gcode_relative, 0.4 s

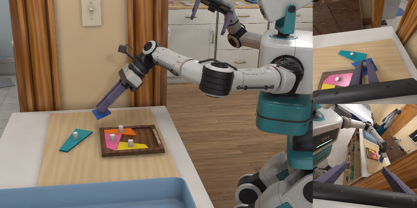R 366 -91 1134, 6 85 -52, 88 20 43, 128. L 635 384 913, 62 33 -71, 47 -88 0, 15. Base. Camera 79 1603 1427, 27 -90 -35, -96 -29 1

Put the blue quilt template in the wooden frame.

T2 G91 G1 X-33.9 Y18.0 Z-2.4 A0.1 B0.0 C16.5 S0.0
